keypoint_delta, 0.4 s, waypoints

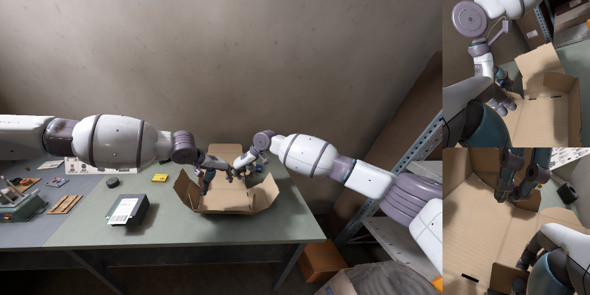R 125 568 576, 21 98 4, -96 20 22, 0, tips 25 46 133, 28 64 135, 8 56 79. L -17 482 451, -1 100 0, -81 -1 -58, 111, tips 21 8 153, 30 -124 155, 6 -124 155. Base. Head 0 33. Camera 623, 0 54 84, 100 0 0

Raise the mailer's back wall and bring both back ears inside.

R501500501497501499497501498t502514493i502486490m500500500 L490585492523499512478500483t500485500i500515500m500515500 B500499500
